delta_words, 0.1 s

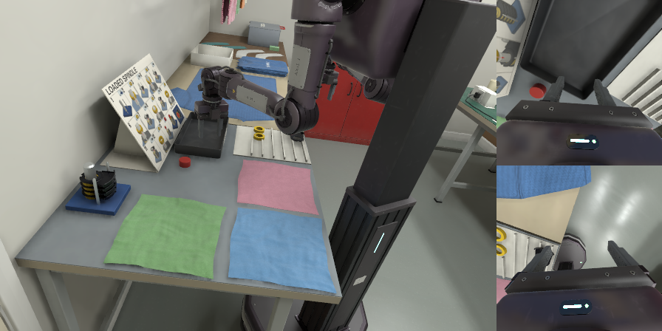R 377 459 1311, 0 100 0, 91 0 42, 110. L -75 532 1000, 0 100 -1, 90 0 44, 58. Base. Camera 606, 7 55 84, 99 -12 0

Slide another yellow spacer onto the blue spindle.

R right 0 tipaway 0 L right 40 down 2 away 35 tipaway 1 cw 6 B500500500
